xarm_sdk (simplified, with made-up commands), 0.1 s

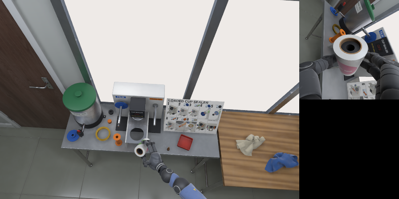R 690 -252 218, 69 57 -46, 64 -18 75, 64, tips 0 -44 172, 15 43 175, -15 42 175. Base. Camera 290 -282 1550, 50 1 -86, 6 -100 3
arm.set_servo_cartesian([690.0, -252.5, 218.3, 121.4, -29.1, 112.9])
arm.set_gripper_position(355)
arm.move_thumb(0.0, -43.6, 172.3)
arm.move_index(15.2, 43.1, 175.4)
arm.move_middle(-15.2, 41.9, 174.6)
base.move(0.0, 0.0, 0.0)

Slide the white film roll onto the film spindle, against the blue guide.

arm.set_servo_cartesian([688.9, -216.8, 224.2, 117.9, -21.9, 119.4])
arm.set_gripper_position(274)
arm.move_thumb(0.0, -24.6, 167.6)
arm.move_index(15.2, 28.2, 172.7)
arm.move_middle(-15.2, 28.2, 172.1)
